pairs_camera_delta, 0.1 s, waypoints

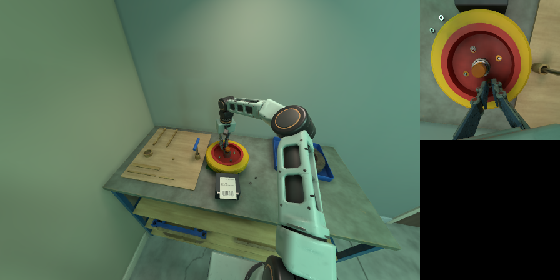R 85 35 864, 0 75 66, -98 13 -15, 12. Base. Camera 1593, 0 -76 -65

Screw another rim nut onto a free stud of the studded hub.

position x=+0 y=+9 z=+7 rotation rx=+0.1 ry=+0.0 rz=+0.0 grip=-12 | base forward=-1 left=+0 turn_left=+0.0
